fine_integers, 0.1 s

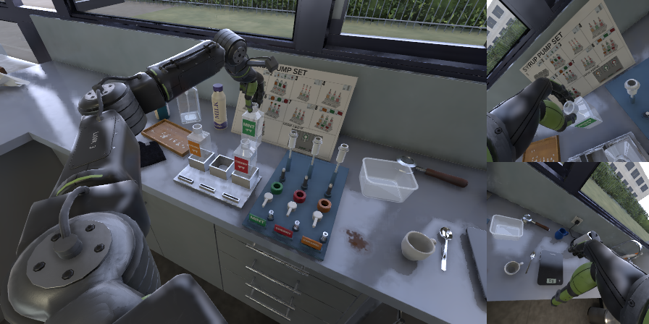R 585 -107 372, 0 0 -100, 100 0 0, 96, tips 15 -12 123, 21 106 124, 4 106 125, -13 107 122, -28 104 102. L 558 553 222, 1 1 -100, -94 -35 -1, 20, tips 15 -29 124, 25 -64 126, 6 -63 124, -10 -43 56, -22 -42 51. Base. Head 48 41. Camera 81 66 581, 50 56 -66, 74 -67 0
58461,-10749,37176,-22200,-22209,51,9600,1495,-1203,12307,2111,10564,12424,395,10632,12533,-1254,10667,12163,-2814,10435,10223,55813,55298,22153,-25708,17900,-37,2029,1474,-2861,12389,2467,-6435,12567,604,-6345,12442,-1005,-4261,5603,-2177,-4153,5114,0,0,0,8398,7123

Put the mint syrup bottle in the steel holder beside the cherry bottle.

58469,-10739,37177,-22202,-22209,34,9600,1492,-1200,12307,2112,10562,12425,393,10631,12533,-1256,10666,12164,-2816,10434,10224,51140,57438,22285,-25723,17898,-28,489,1810,-5191,11588,2135,-4927,12065,584,-5457,12054,-1055,-4212,5656,-2134,-4138,5162,3,6,0,8389,7124
